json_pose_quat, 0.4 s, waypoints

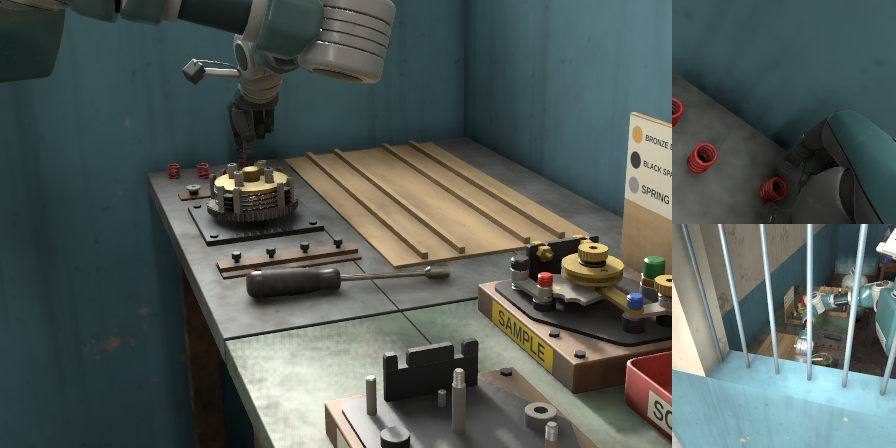R 430 132 18, 2 7 -100, 25 97 7, 15, tips 15 26 124, 15 68 125, 7 43 74, -10 40 66, -22 39 59. Base. Camera -208 -1208 411, 49 81 -33, 85 -52 -3
{"arm": {"position": [0.430, 0.132, 0.018], "rotation": [0.006, 0.125, 0.992, 0.036], "gripper": 0.015, "thumb": [0.015, 0.026, 0.124], "index": [0.015, 0.068, 0.125], "middle": [0.007, 0.043, 0.074], "ring": [-0.010, 0.040, 0.066], "little": [-0.022, 0.039, 0.059]}, "base": [0.000, 0.000, 0.000]}

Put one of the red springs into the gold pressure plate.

{"arm": {"position": [0.430, 0.132, 0.017], "gripper": 0.011, "thumb": [0.015, 0.030, 0.124], "index": [0.015, 0.063, 0.125], "middle": [0.006, 0.043, 0.074], "little": [-0.021, 0.040, 0.058]}}
